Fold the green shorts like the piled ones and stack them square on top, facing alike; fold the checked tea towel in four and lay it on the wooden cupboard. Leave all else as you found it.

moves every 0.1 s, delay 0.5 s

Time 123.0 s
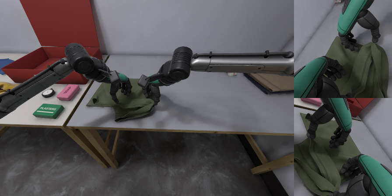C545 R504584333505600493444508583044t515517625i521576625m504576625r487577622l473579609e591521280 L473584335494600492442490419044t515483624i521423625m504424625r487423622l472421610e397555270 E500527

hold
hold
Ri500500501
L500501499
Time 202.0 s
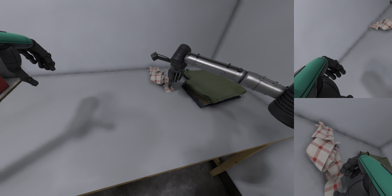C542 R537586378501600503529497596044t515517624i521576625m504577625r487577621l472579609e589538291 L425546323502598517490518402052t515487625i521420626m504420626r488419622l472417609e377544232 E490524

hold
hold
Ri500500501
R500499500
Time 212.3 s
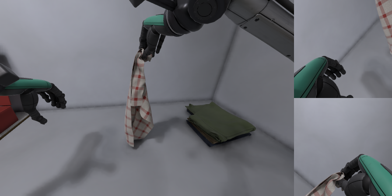C526 R498508342477583552467444576000t516547621i521561627m503558626r487549622l473552609e593520282 L428551323503598517487518402052t515487625i521420626m504420626r488419622l472417609e377550233 E492508

hold
hold
hold
hold
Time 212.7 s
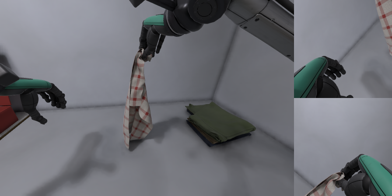C526 R498508342477583552467444576000t516547621i521561627m503558626r487549622l473552609e593520282 L428551323503598517487518402052t515487625i521420626m504420626r488419622l472417609e377550233 E492508

hold
hold
hold
hold
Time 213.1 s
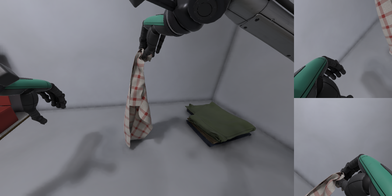C526 R498508342477583552467444576000t516547621i521561627m503558626r487549622l473552609e593520282 L428551323503598517487518402052t515487625i521420626m504420626r488419622l472417609e377550233 E492508

hold
hold
hold
hold
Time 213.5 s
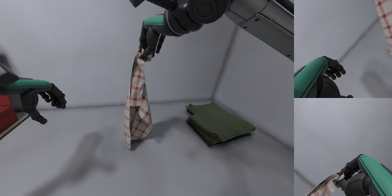C526 R498508342477583552467444576000t516547621i521561627m503558626r487549622l473552609e593520282 L428551323503598517487518402052t515487625i521420626m504420626r488419622l472417609e377550233 E492508

hold
hold
hold
hold
hold
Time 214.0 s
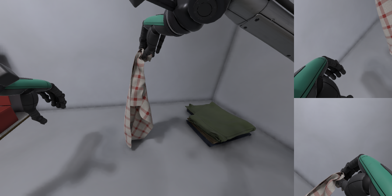C526 R498508342477583552467444576000t516547621i521561627m503558626r487549622l473552609e593520282 L428551323503598517487518402052t515487625i521420626m504420626r488419622l472417609e377550233 E492508

hold
hold
R500494498501500500500e497504503 L500494499e502498500
R500485497e492505505 L500485498501500500500e504494501
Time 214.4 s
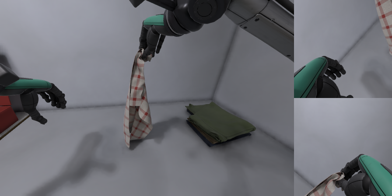C526 R498508342477583552467444576000t516547621i521561627m503558626r487549622l473552609e593520282 L428551323503598517487518402052t515487625i521420626m504420626r488419622l472417609e377550233 E492508

R500475496e489501505 L501475498e506488501
R500472497501500500500e487497503 L500472497e508484502
R500471498e488491500 L500470499e508480501
R500476499e490489498 L500475500e507480499
R499478500e491489497 L501478500e506481498
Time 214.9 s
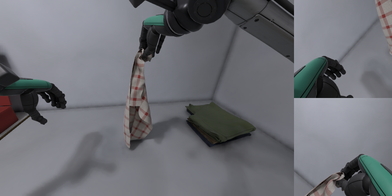C526 R498508342477582552467443575000t516547621i521561627m503558626r487549622l473552609e591522284 L428551324503598518487518402052t515487625i521420626m504420626r488419622l472417609e378551234 E492508

R499479501e491489497 L500479501e506481498
R499481501e491489497 L500480501e506482497
R500482502e490491497 L500481501e507483498
R499484502e489493497 L500483501e507484497
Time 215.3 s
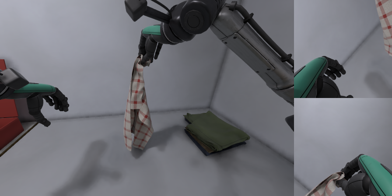C522 R497508348477582553467442575000t516547621i521561627m503558626r487549622l473552609e585532291 L427552329503598518487519403052t515487625i521420626m504420626r488419622l472417609e380556241 E492508

R499490502499500500500e490498497 L500490501e506488496
R499498502m501485493e491505499 L500498501499500500500e504496498
R500502501e494507501 L500502501e503502501
R500502501
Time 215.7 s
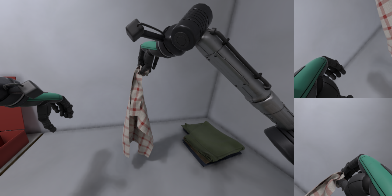C519 R496512354477582553467442575000t516547621i521561627m503558626r487549622l473552609e581539296 L426556335503598518488518402052t515487625i521420626m504420626r488419622l472417609e382560246 E492508

Rt505533479
hold
Rl500499500
hold
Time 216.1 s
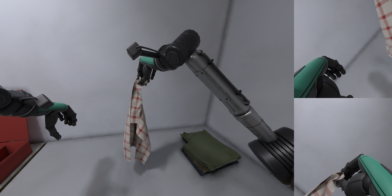C517 R495518359476582552467443575000t516547621i520561627m502558627r487549622l473552609e576548300 L426561340503598517488517402052t515487625i521420626m504420626r488419622l472417609e384566249 E492508

hold
hold
hold
hold
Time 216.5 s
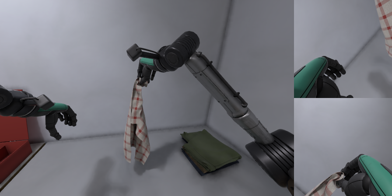C517 R495517359476582552467443575000t516547621i520561627m502557627r487549622l473552609e576548299 L426561340503598517488517402052t515487625i521420626m504420626r488419622l472417609e384566249 E492508

hold
hold
hold
hold
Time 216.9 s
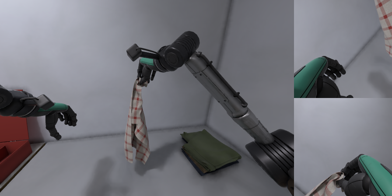C517 R495517359476582552467443575000t516547621i520561627m502557627r487549622l473551609e576548300 L426561340503598517488517402052t515487625i521420626m504420626r488419622l472417609e384566249 E492508

hold
hold
hold
hold
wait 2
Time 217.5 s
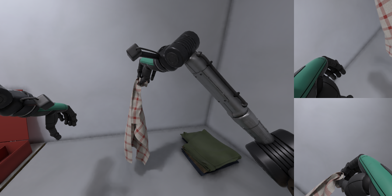C517 R495517359476582552467443575000t516547621i520561627m502557626r487549622l473551609e576548300 L426561340503598517488517402052t515487625i521420626m504420626r488419622l472417609e384566249 E492508

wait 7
R497499500500502500500 L499503498502497498500t500499500i500501500m500501500r500504500l500504500
R493499501500504500500 L498506496504495495500t501491499i500505499m500503499
R489499502500505500500 L496510494506492493500t500497500i500503500m500503500r500502500l500501500
R487498502501507500500 L496512493507490491500t500494500i500504500r500501500l500501500
R485498502501509499500 L496515492508488489500t501485497i500508499m500505499
R484498503501510499500 L496516491509487488500t500501500i500499500m500501500l500501500
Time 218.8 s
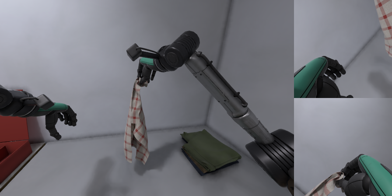C517 R495517359477582552468443576000t516547621i520561627m502557626r487549622l473551609e576548300 L425561339503598518489518402052t515487625i521420626m504420626r488420622l472418609e383566248 E492508

R484498503501510500500 L497516491510487488500i500497500
R484499503501510500500 L498516492510487488500
R485499503501510500500 L499516492509487488500
R485499503501509500500 L500515493509487488500
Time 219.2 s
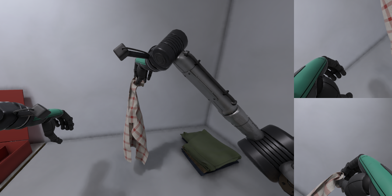C517 R490517360482582554475443578000t516547621i520561627m502557626r487549622l473551609e570545301 L424566337512595529505528404037t515477624i521427625m504424625r488423622l472421609e380570238 E492508

R486499503500509500500 L500514493508487487500
R487499502500509500500 L500514494506488485500
R487499502500509500500 L500514495504490483500
R487498502501508500500 L501514495504491482500
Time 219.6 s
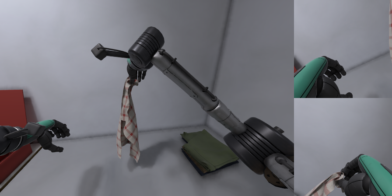C517 R484516362490582556486443581000t516547621i520561627m502557626r487549622l473551609e560542303 L424572334521587544528538412043t515482624i521424625m504424625r488423622l472421609e378573224 E492508

R487499503501508500500 L502514495504491482500
R488498502501508500500 L503513496504491482500
R488499502500508500500 L504513496503491482500
R488498502500508500500e481487494 L504513496503491482500
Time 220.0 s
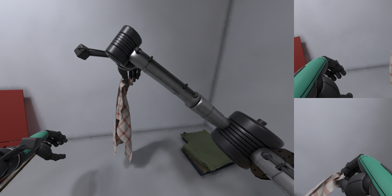C517 R479516363497582557496443582000t516547621i520561627m502557626r487550622l473551609e551538303 L424578332530577556550537422044t515482624i521424625m504424625r488423622l472421609e381581217 E492508

R489499502500508500500e480486494 L505512496504491482500
R490498502501509500500e480487493 L506511497504491482500
R491500502501508500500e482488493 L507511498503491484500
R492498502501507500500e486486492 L506509499503492486500
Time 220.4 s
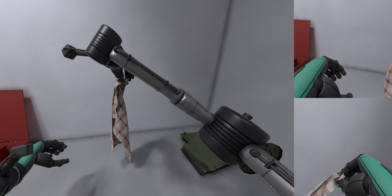C517 R474516364504582557506443582000t516547621i520561627m502557626r487550622l473551609e542534301 L425583331541565565568526432044t515482624i521424625m504424625r488423622l472421609e390593212 E492508

R494499501500505500500e489488493 L505507498503494488500
R496499500500504500500e491493495 L504507498502496491500e515510496
Re495496497 L503503499501498495500e507507500
R499501500 L501502500500499498500
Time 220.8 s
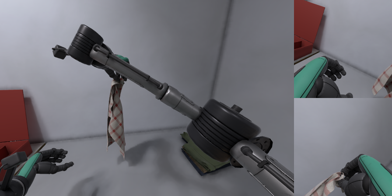C517 R469516365512582556516442580000t516547621i520561627m502557626r487550622l473551609e535529298 L428588330546549574582508444044t515482624i521424625m504424625r488423622l472421609e401603207 E492508

hold
hold
hold
hold
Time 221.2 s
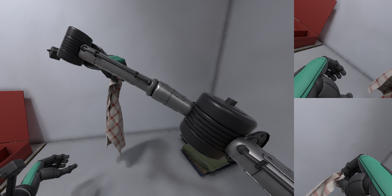C517 R467516366514582556520443580000t516547621i520561627m502557626r487550622l473551609e531526297 L430590329547542578585501448044t515482624i521424625m504424625r488423622l472421609e408608206 E492508

hold
hold
hold
hold
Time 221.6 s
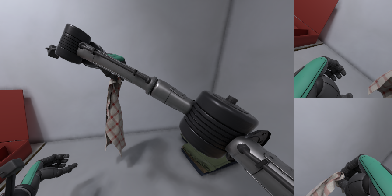C517 R467516365514582556520442579000t516547621i520561627m502557626r487550622l473551609e531525296 L430589329547542578586500448044t515482624i521424625m504424625r488423622l472421609e408608205 E492508

hold
hold
hold
hold
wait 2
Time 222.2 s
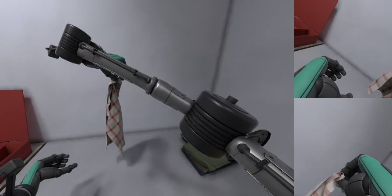C517 R467516365514582556520442579000t516547621i520561627m502557626r487550622l473551609e531525296 L430589329547542578586500448044t515482624i521424625m504424625r488423622l472421609e408608205 E492508

hold
L504500502500499500500t500498500r500503500l500503500
L508501504501498499500t500492499i500504500m500502500
L511502507502496499500t500498500i500502500l500502500
L513503508502495499500t500495500i500503500m500502500
L515503510502495499500t500502500i500501500m500502500
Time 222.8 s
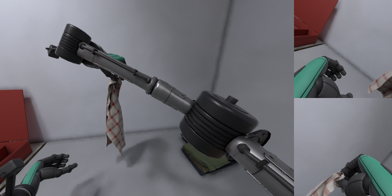C517 R467516365514582556520442579000t516547621i520561627m502557626r487550622l473551609e531525296 L430589329547542578586501448044t515482624i521424625m504424625r488423622l472421609e408608205 E492508

L516503511502495499500
L515503512502494499500i500499500e522508513
L515503513503494499500
L514504513503494499500
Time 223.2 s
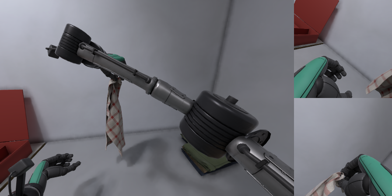C517 R467516365514582556520443579000t516547621i520561627m502557626r487550622l473551609e531525296 L434590332543540581588500453036t515477624i521427625m504426625r488426622l472424609e415611209 E492508

L514505513503494499500
L513504513502494499500e514503514
L511504514502495498500e503500516
L509504514503495498500e498499517
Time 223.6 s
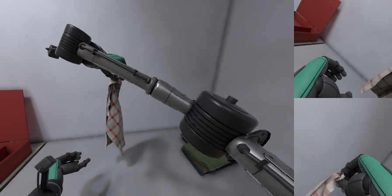C517 R467516366514582556520442579000t516547621i520561627m502557626r487550622l473551609e531525296 L439592337538537585591501459038t515480624i521427625m504427625r488426622l472424609e424615214 E492508

L509504514503494499500e500499517
L509504514503494499500e505499517
L508504514502494499500e504498517
L507505514502496499500e499497517
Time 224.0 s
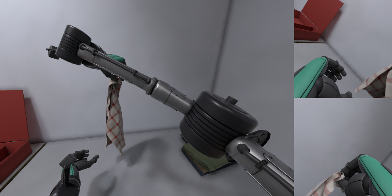C517 R467516366514582556520442579000t516547621i520561627m502557626r487550622l473551609e531526296 L445593343531533589594501467038t515480624i521426625m504427625r488426622l472424609e430616220 E492508

L505504515501497499500e498496517
L503505516e495495517
L503504516e492494518
L502505516e494495516
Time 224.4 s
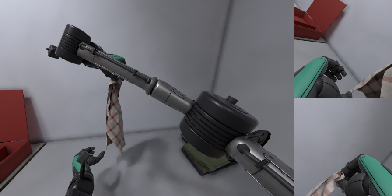C517 R467516366514582556520442579000t516547621i520561627m502557626r487550622l473551609e531525296 L448595349524529593597500475038t515480624i521426625m504427625r488426622l472424609e431616227 E492508

L502505517e501496514
L501504517e504496512
L501504515e503496511
L500503512e499496510
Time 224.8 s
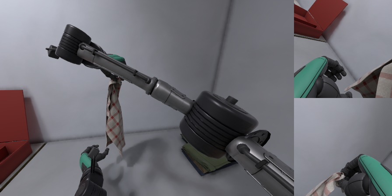C517 R467516366514582556520442579000t516547621i520561627m502557626r487550622l473551609e531525296 L450597356522528594597500477038t515480624i521426625m504427625r488426622l472424609e429614234 E492508

L500503508e496496509
L499501505
hold
hold
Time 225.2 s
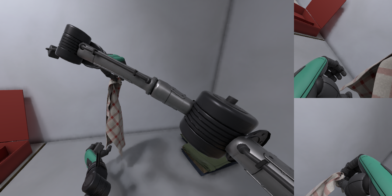C517 R467516366514582556520442579000t516547621i520561627m502557626r487550622l473551609e531526296 L450600363522528593597500477038t515480624i521426625m504427625r488426622l472424609e430612239 E492508

hold
Lt500496500i500505500m500505500r500506500l500505500
hold
Li500505500m500505500r500506500l500505500
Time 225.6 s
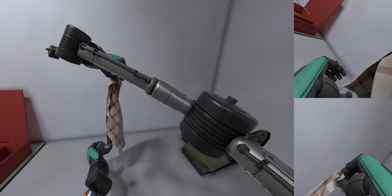C517 R467516366514582556520443579000t516547621i520561627m502557626r487550622l473551609e531526296 L450600365522528593597500477038t515480624i521426625m504427625r488426622l472424609e429611242 E492508

Lt500497500i500505500m500505500r500506500l500505500
Lt500497500i500505500m500505500r500506500l500505500
Lt500497500i500505500m500505500r500506500l501505500
Lt500497500i500505500m500505500r500506500l501506500
Lt500496500i500505500m500505500r500506500l500505500
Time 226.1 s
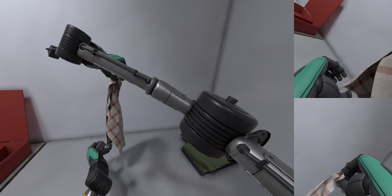C517 R467516366514582556520443579000t516547621i520561627m502557626r487550622l473551609e531525296 L450600365522528593597500477029t515476624i521432625m504432625r488432622l472430609e429611242 E492508

Li500505500m500505500r500506499l500505500
Lt500496500i500505500m500505500r500506499l500505500
Lt500496500i500505500m500505500r500506500l500505500
Lt500496500i500505500m500505500l500506500
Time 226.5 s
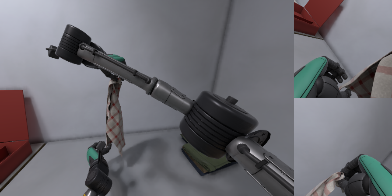C517 R467516366514582556520443579000t516547621i520561627m502557626r487550622l473551609e531525296 L450600365522528593597500477018t515472624i521438625m504439625r488440622l473437609e429611242 E492508

Lt500496500i500506500m500505500l500505500
Lt500496500i500506499m500506499r500505500l500506500
Lt500496500i500506498m500506499l500505500
Lt499495500i500504499m500504500
